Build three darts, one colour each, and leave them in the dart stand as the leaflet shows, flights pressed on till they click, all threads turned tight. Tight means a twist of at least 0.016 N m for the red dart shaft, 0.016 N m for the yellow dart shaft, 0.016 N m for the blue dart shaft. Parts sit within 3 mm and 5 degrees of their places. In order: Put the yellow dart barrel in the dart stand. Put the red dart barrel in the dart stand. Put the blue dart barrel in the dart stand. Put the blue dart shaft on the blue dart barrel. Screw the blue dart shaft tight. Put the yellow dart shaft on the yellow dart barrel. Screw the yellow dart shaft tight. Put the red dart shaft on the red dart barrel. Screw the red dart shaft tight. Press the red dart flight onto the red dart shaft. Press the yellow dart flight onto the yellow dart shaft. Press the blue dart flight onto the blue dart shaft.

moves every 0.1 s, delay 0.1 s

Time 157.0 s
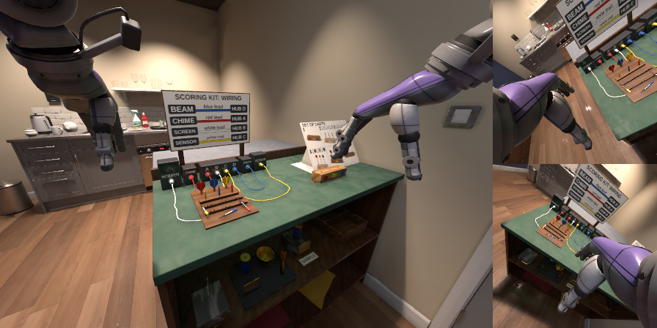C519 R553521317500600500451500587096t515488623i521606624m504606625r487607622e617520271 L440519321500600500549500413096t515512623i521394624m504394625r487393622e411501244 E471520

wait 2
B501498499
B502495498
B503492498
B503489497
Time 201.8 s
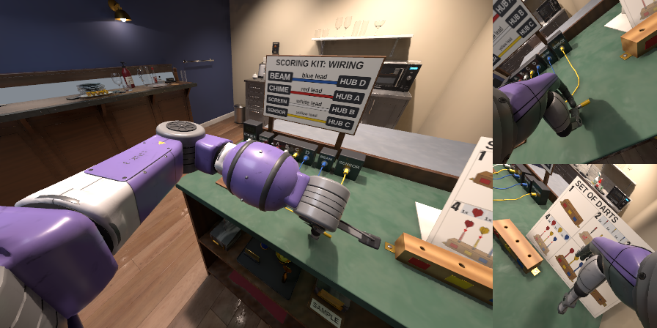C534 R657565265500600500527500596096t515488623i521606624m504606625r487607622e609509182 L548598314499600500446500416000t518464606i519446607m506455563r490457556e468541328 E535535

L522508486
hold
Lt499496499
hold
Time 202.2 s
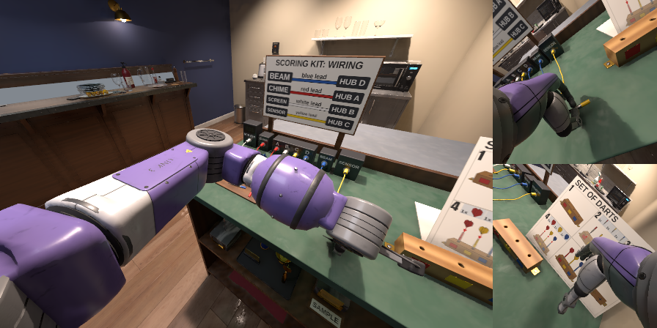C534 R657565265500600500527500596096t515488623i521606624m504606625r487607622e609509182 L558602309500600500448500414000t518464606i519446607m506455563r490457556e480544325 E535535

L500501501
L501504500
L500507501500499500500
L500509501
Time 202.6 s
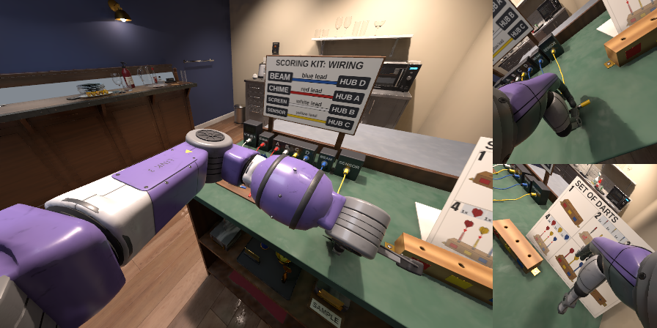C534 R657565265500600500527500596096t515488623i521606624m504606625r487607622e609509182 L558602309500600500448500414000t518464607i519446607m506455563r490457556e480544325 E535535

L500510501
L500510500
L500509500
hold
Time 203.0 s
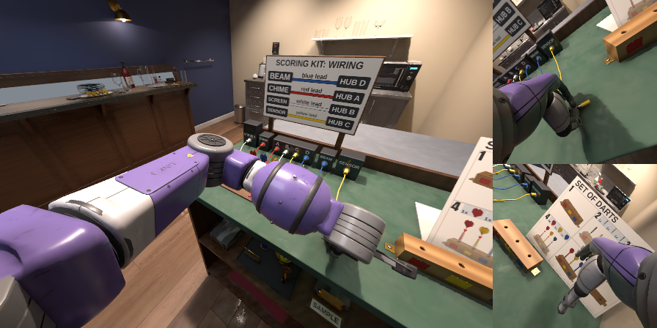C534 R657565265500600500527500596096t515488623i521606624m504606625r487607622e609509182 L558606309500600500449500414000t518464607i519446607m506455563r490457556e480547325 E535535

L500502500
hold
hold
Lt500498499i501503498
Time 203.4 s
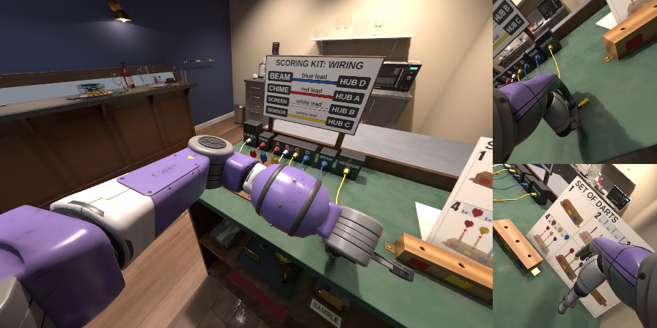C534 R657565265500600500527500596096t515488623i521606624m504606625r487607622e609509182 L558608309500600500449500414000t518464607i519446607m506455563r490457556e480547325 E535535

Lt501500500i500501500
Lt500501500i500499500
Lt500502500i500498500
Lt500502500i500497500
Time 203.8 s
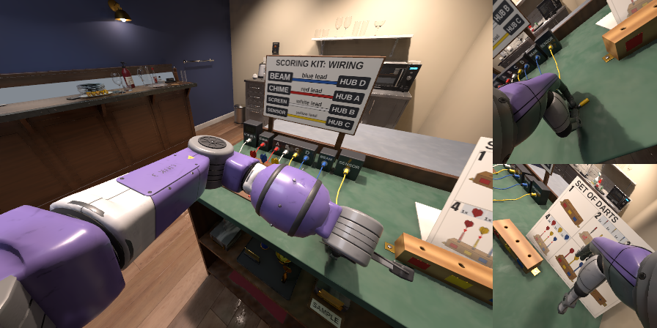C534 R657565265500600500527500596096t515488623i521606624m504606625r487607622e609509182 L558607309500600500449500414000t518465607i519445608m506455563r490457556e480547325 E535535

Lt500503501i500497500
Lt500506500i499492500m500501504r500502504
Lt500504500m500502507r500501505
Li499495500m500501508r500501505
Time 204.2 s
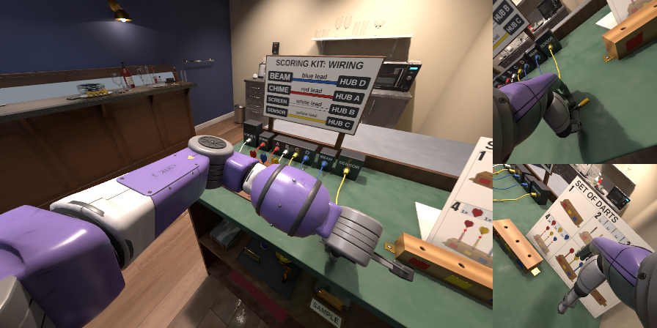C534 R657565265500600500527500596096t515488623i521606624m504606625r487607622e609509182 L558608309500600500449500414007t518470607i518439607m506456565r490458558e480547325 E535535

Lm500500506r500501505
Lm500499504r500501504
Lr500501504
Lm500500502
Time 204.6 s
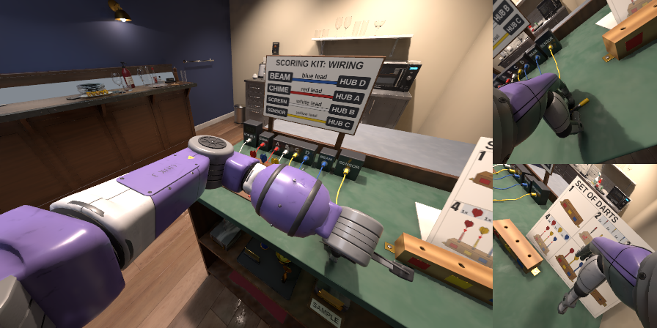C534 R657565265500600500527500596096t515488623i521606624m504606625r487607622e609509182 L558608309500600500449500414009t518470607i518436608m506457573r490459564e480547325 E535535

hold
L500499500
L500497500
L500491500
L500485500
